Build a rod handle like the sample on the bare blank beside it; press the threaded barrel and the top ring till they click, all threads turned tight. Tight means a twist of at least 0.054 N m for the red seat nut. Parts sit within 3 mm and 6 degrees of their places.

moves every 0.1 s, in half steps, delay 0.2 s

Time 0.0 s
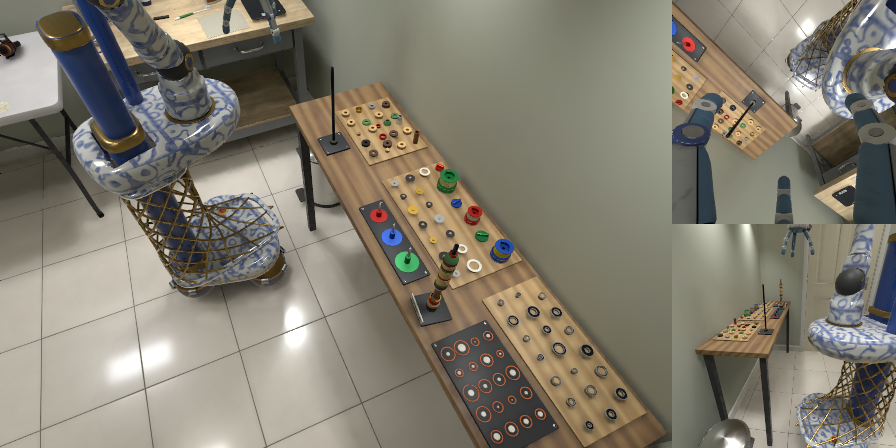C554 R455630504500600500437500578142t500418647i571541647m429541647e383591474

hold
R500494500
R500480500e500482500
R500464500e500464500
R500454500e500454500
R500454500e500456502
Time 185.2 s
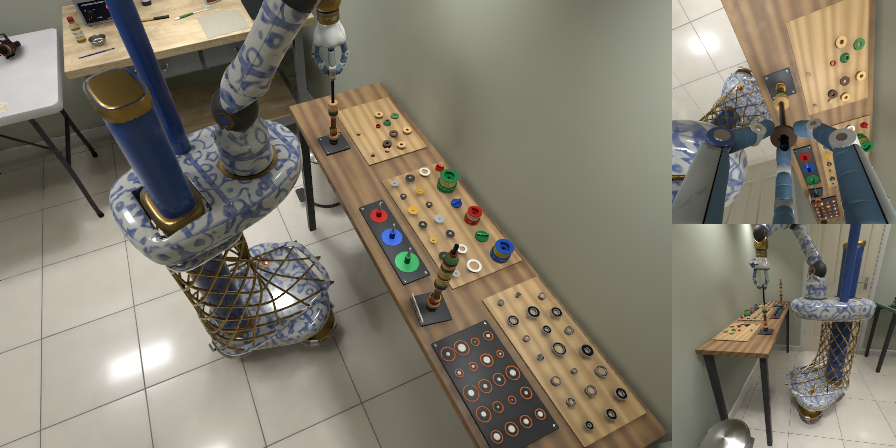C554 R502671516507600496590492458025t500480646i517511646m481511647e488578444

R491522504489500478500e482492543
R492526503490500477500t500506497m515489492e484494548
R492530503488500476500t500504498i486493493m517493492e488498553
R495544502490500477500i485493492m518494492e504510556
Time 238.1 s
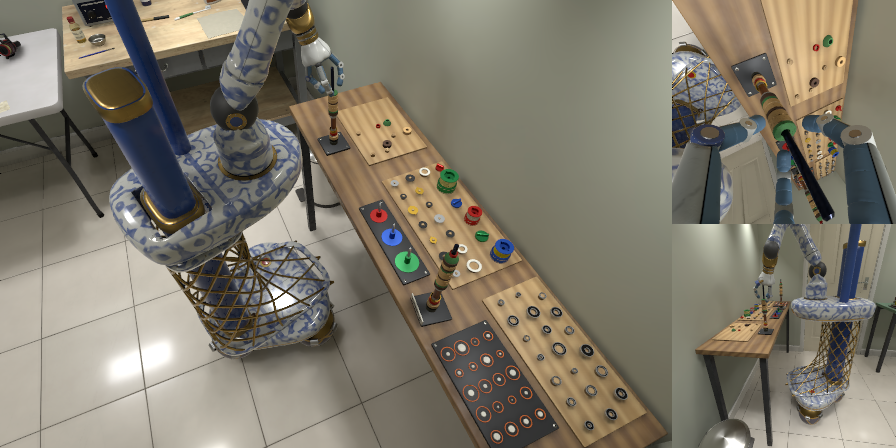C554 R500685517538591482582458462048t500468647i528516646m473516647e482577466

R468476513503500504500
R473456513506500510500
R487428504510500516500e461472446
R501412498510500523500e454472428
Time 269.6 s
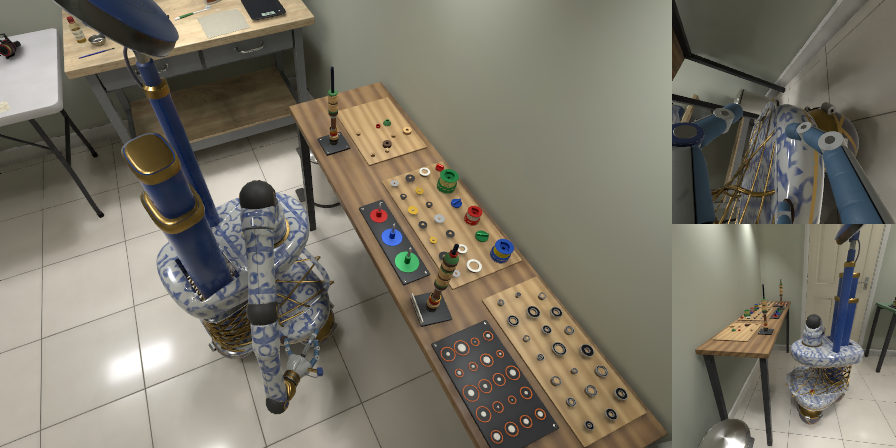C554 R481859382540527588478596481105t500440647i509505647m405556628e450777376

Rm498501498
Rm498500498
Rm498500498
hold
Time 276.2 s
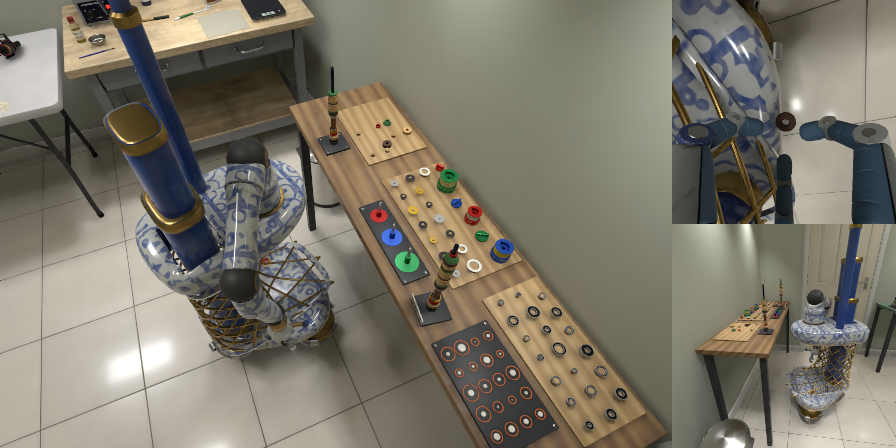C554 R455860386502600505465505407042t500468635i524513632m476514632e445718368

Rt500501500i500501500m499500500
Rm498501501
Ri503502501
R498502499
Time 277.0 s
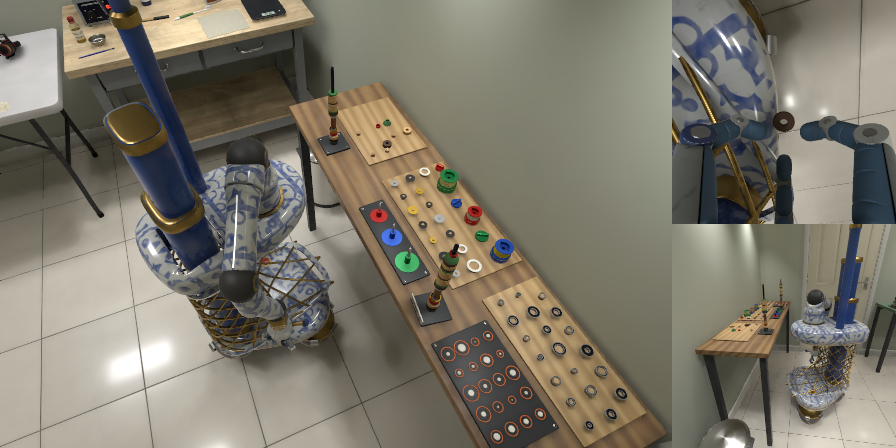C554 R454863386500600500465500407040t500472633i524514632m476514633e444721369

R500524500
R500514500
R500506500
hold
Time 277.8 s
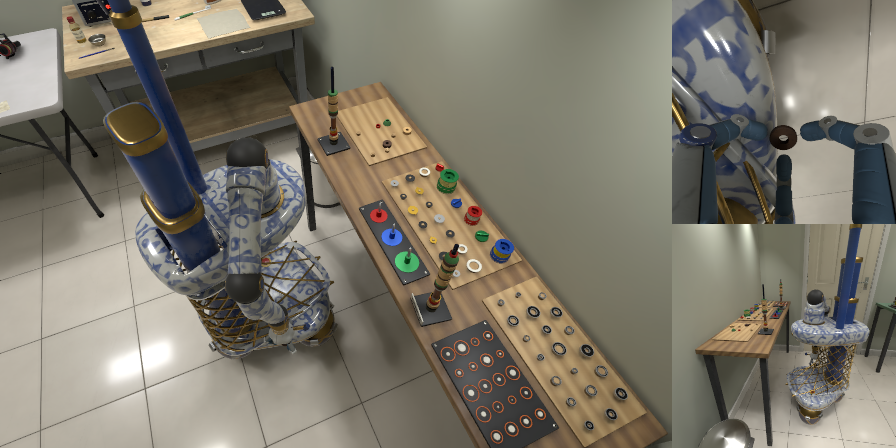C554 R454871386500600501465501406040t500472633i524514632m476514633e446729373

R502476496523502491500
R504470493527504492500
R506466489531504489500
R509460487533504488500
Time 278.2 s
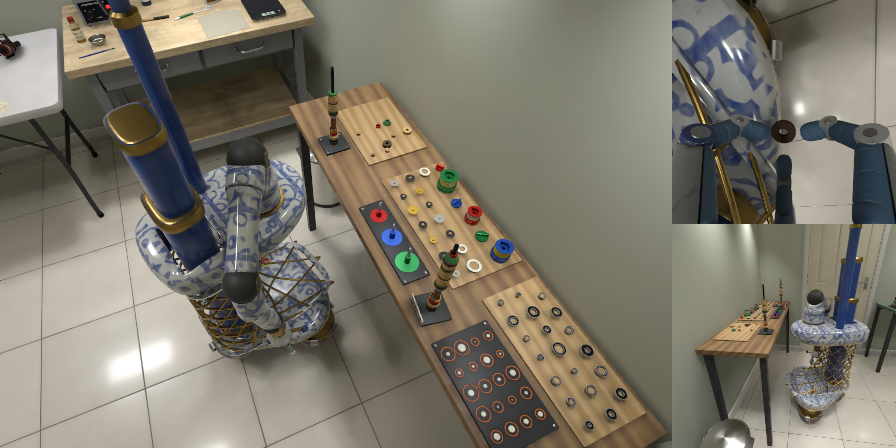C554 R454867386505599513464515408040t500472633i524514632m476514633e445725371

R512456486536504487500
R516454486536504487500
R516450486536504487500
R519446485537504485500
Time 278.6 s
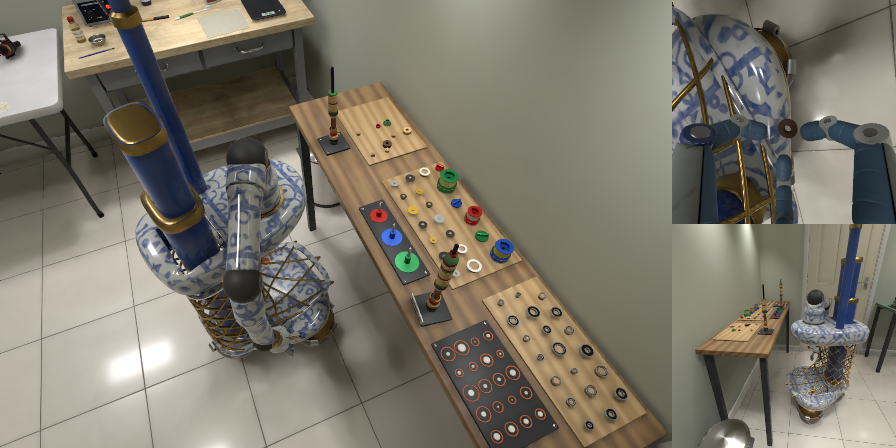C554 R456859384513593534463536414040t500472633i524514632m476514633e447720369

R521444486537506485500
R524440488536506487500
R528436490536504487500
R530432491537504485500
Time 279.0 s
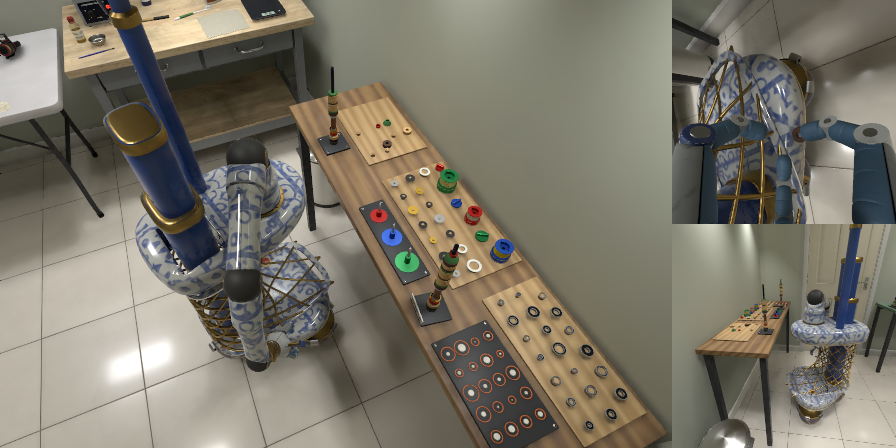C554 R461846382524578558466563430040t500472633i524514632m476514633e447719369

R533428493537504485500
R536424496537504485500
R537422499534504486500
R535424502533504488500
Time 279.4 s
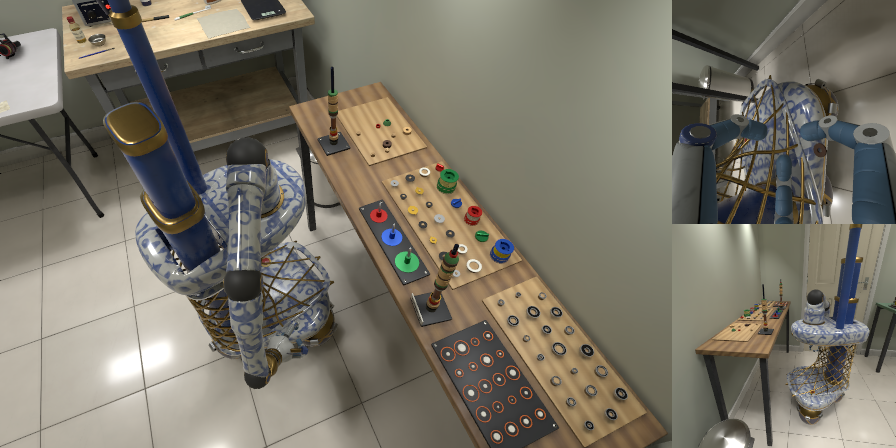C554 R468830380532558575471581449040t500472633i524514632m476514633e447721369

R534428504531504489500
R529438504525504491500
R524450506520504492500
R519462508514502494500
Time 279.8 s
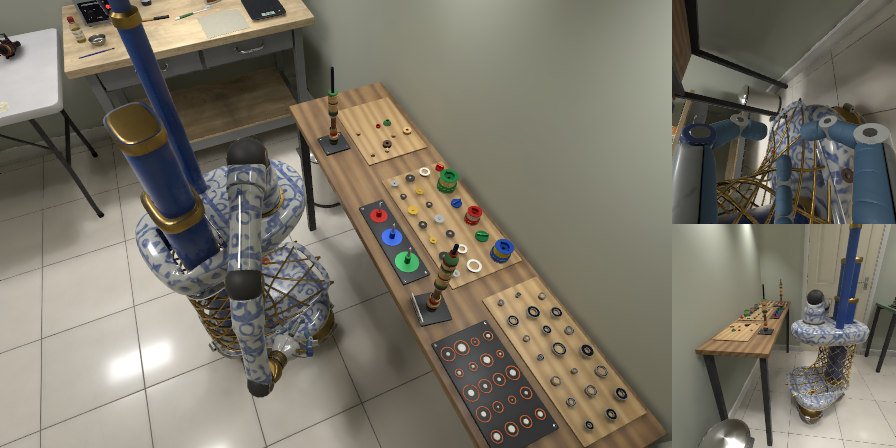C554 R475814380538538584477592469040t500472633i524514632m476514633e448721369

R513472505511502497500
R508484502
hold
R500500500501500498500
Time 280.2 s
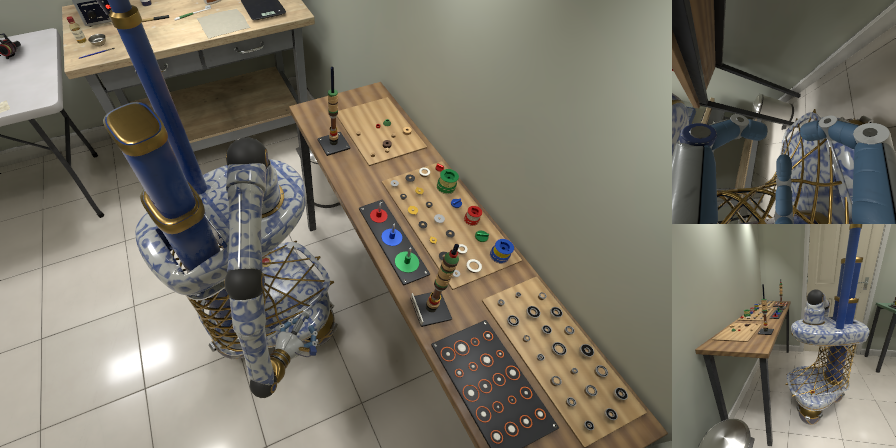C554 R479806381541529587479595478040t500472633i524514632m476514633e448719369

R500500500
hold
Rt500492502i497498501m503498501
Rt500489504m495503502
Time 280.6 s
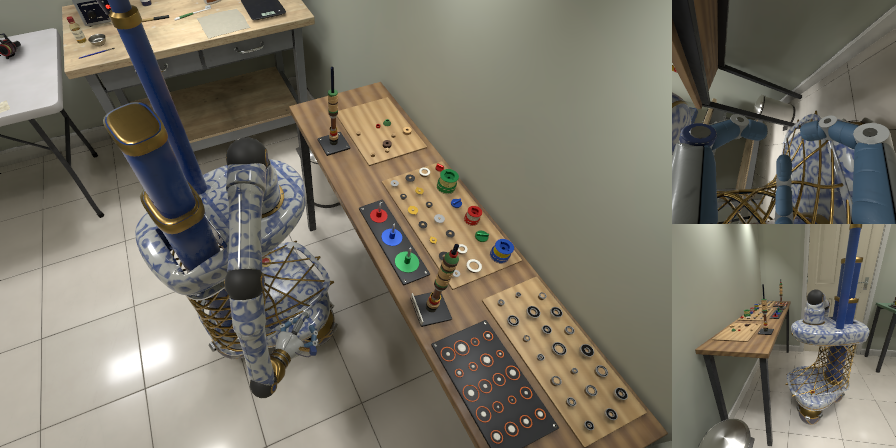C554 R479806381541528587480596479040t500472633i524514632m476514633e448719369

Rt500489504i497498501m494503502
Rt500490502i497498501m494503502
Rt500493501i497498501m494504502
Rt500496501i497498501m494504502
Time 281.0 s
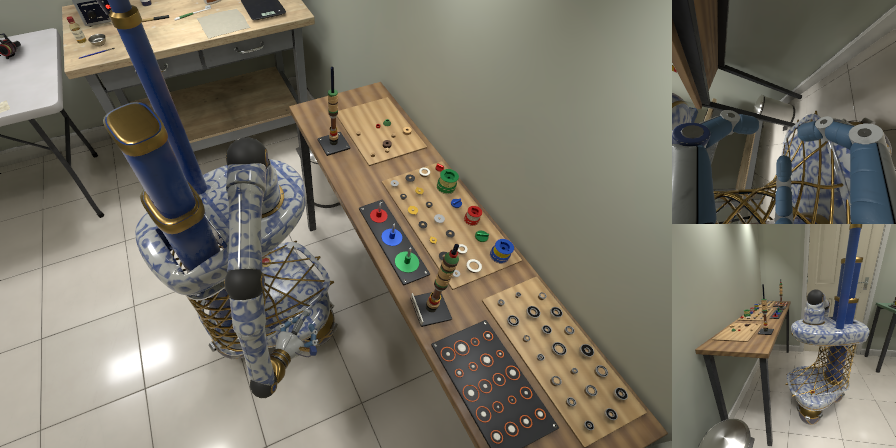C554 R479806381541528587480596479048t500460637i521512633m472516635e448719369

Ri497498501m494504502
Rt500499501i497498501m494504501
Rt500498502i497498501m493504501
Rt500497503i497499501m493504501
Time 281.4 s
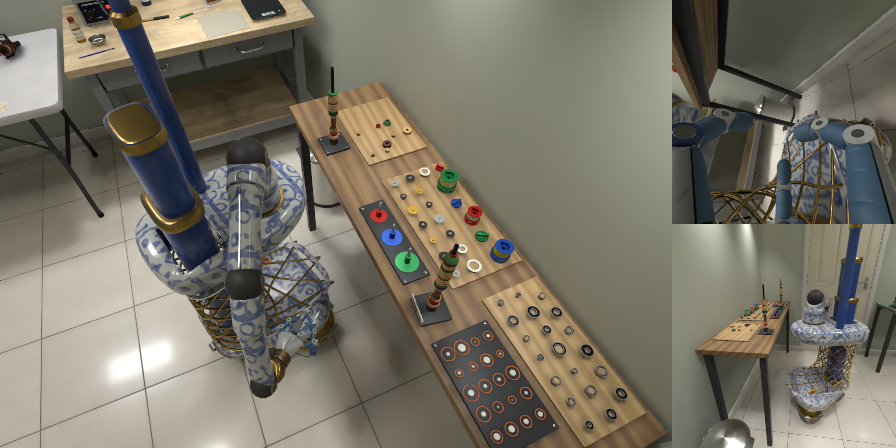C554 R479806381541528587480596479054t500455638i518510635m466520637e448719369

Rt500497503i497499501m493503501
Rt500497503i497498501m493504501
Rt500496503i497498501m493504501
Rt500496503i497498501m493504500
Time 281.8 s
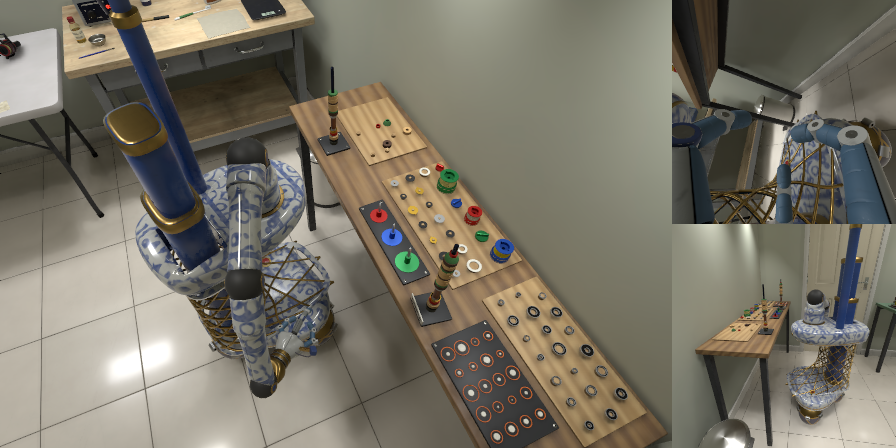C554 R479806381541528587480596479060t500452641i514509636m458524638e448719369

R500506500t500496503i497498501m493504500e496506500
R500518500t500495502i497498501m493504500e496516500
R500530500t500495501i497498500m493504499e498528499
R500540500t500495501i497498500m493504499e500538500
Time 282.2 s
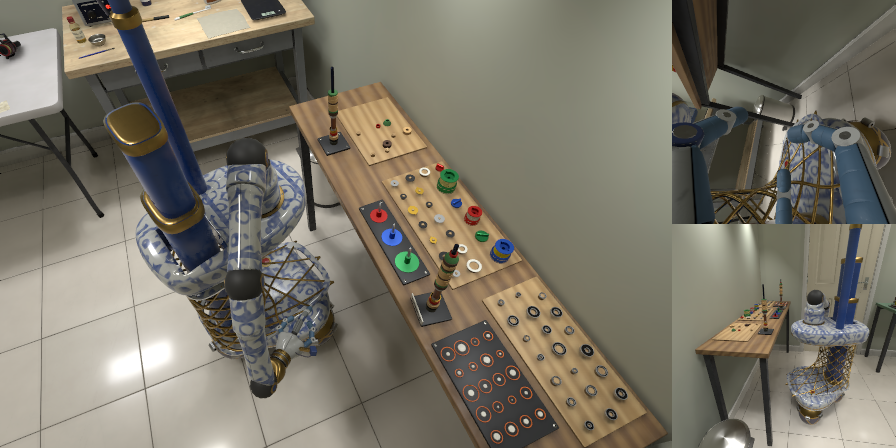C554 R479807381541528587480596479067t500446645i511506638m449529639e448719369

R500548500i497498500m493504499e499550502
R500558500i497498500e499560506
R500556500i497499500m496502500e500558504
R501548503i497499500m497502500e502548501
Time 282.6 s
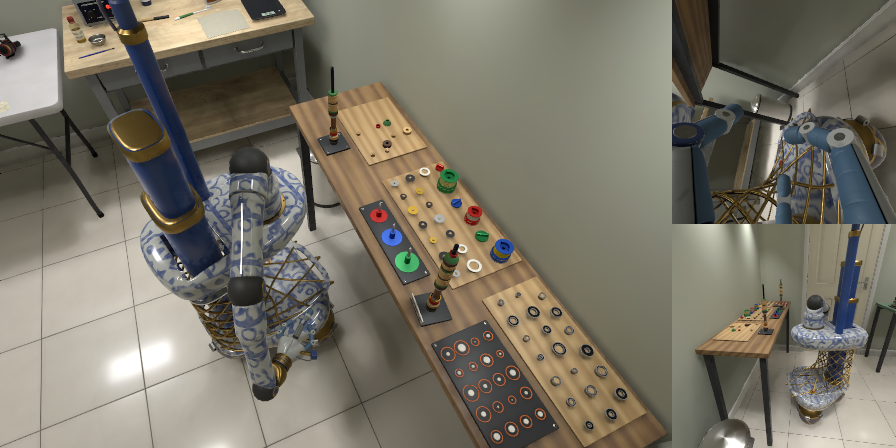C554 R479816381541528587480596479075t500441646i508504638m441534638e448728369

R500542500i497498500e501540498
R500544500i497498500m497502500e500544500
R500546500i497498500e500546500
R500544500i497499500e500542500
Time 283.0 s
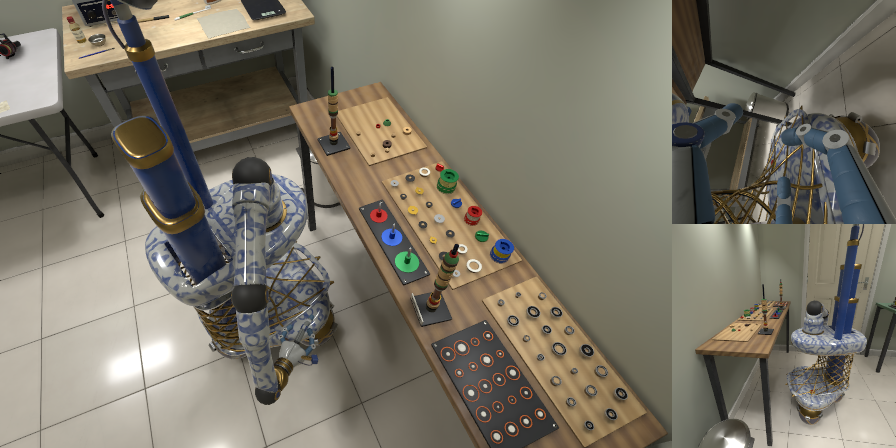C554 R479827381541528587480596479075t500440647i504502638m438536638e448739369

R500544500i499499501m498501500e498542499
R500544500i500500501m498501500e498542499
R500544500i501500502m498501500e500544500
R500544500i501501502m498501500e502544501
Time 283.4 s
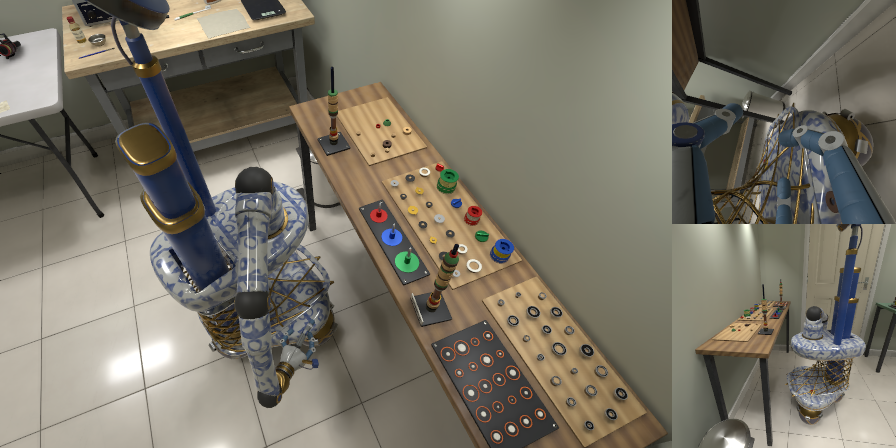C554 R479835381541528587480596479074t500440647i502501638m436537638e448749369

R500544500m498501500e500544500
R500538500i501501502m498501500e499534497
R500526500i501501502m498501500e499520493
Ri502501502m498501500e500508496
